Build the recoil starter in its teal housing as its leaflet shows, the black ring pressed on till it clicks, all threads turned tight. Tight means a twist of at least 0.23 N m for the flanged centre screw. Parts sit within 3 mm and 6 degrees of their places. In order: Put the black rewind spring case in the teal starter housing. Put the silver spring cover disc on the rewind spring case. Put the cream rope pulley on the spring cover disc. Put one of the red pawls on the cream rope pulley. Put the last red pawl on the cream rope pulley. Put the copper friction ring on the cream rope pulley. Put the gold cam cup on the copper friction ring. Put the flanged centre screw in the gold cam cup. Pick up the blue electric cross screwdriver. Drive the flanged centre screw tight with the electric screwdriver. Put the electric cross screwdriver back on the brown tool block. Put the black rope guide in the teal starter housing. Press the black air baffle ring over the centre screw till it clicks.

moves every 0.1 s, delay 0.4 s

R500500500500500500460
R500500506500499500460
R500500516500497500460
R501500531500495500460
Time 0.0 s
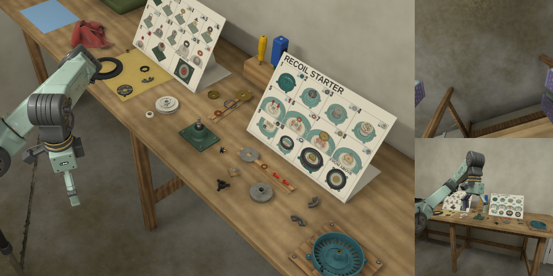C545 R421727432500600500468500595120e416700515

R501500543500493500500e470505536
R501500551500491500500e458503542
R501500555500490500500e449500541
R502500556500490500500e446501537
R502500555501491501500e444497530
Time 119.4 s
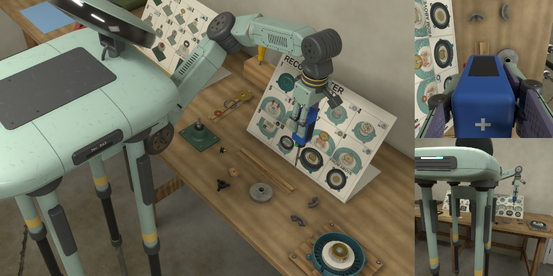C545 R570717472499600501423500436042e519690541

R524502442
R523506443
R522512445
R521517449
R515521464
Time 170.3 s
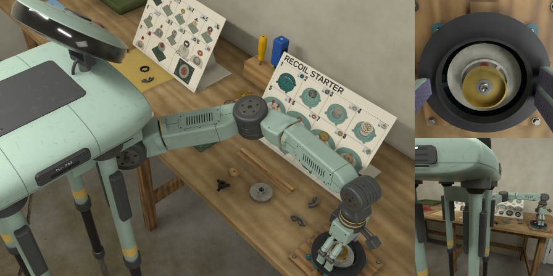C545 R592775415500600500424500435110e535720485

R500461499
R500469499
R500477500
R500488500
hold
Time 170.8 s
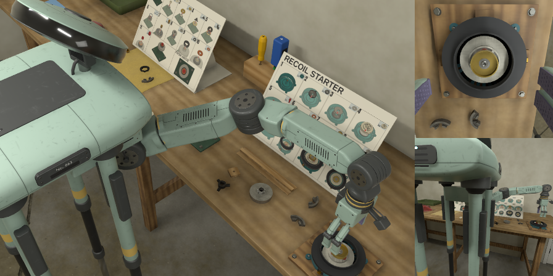C545 R592754415500600500424500435110e532711481

hold
hold
hold
hold
hold
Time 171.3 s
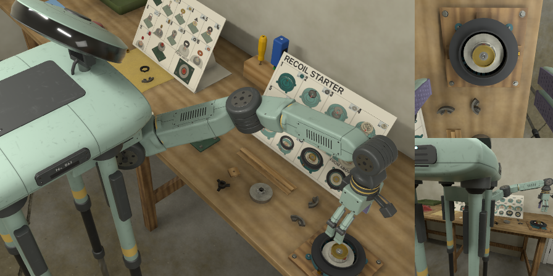C545 R592744415500600500424500435110e531707477

hold
hold
hold
hold
hold
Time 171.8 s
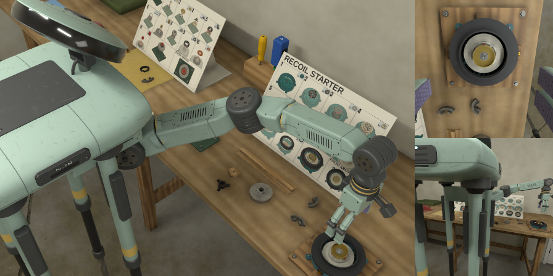C545 R592744415500600500424500435110e531707477

hold
hold
hold
hold
hold
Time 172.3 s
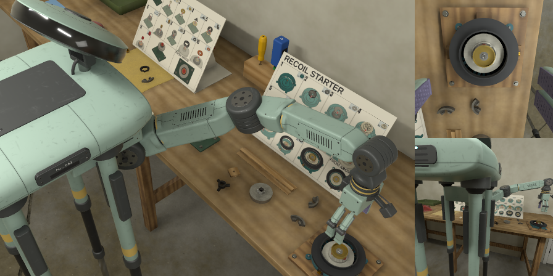C545 R592744415500600500424500435110e531707477

done
